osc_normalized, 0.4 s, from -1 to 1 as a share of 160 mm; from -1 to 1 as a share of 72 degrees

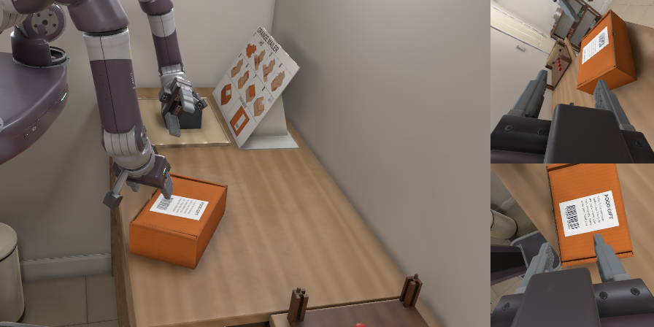R 394 -115 164, 12 58 -81, 98 -20 0, 60. L 409 176 184, 28 -94 -18, -39 6 -92, 70. Base. Camera 574 -1072 788, 0 87 -49, 99 5 11

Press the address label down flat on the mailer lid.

[-0.044, -0.228, 0.110, 0.002, -0.003, 0.005, -0.49, 0.001, -0.002, 0.000, 0.000, 0.000, 0.000, -0.49, 0.000, 0.000, 0.000]
